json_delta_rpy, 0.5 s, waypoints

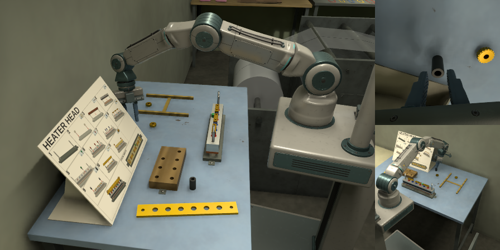R 708 89 57, -16 19 -97, -76 -65 0, 28. Base. Camera 162 1023 702, 27 -80 -54, -95 -32 -1

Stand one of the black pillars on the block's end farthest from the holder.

{"arm": {"position": {"x": 0.0, "y": 0.1, "z": -22.8}}}
